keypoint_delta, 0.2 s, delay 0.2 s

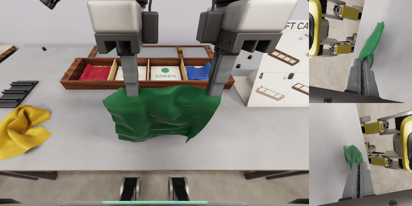R 109 159 158, 0 95 -30, 0 -30 -95, 2. L -40 160 158, 0 95 -30, 0 30 95, 2. Base. Head 0 52. Camera 408, 0 79 61, 100 0 0

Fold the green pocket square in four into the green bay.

R487476468499494481499495491 L486476468500494481500495490 B500500500
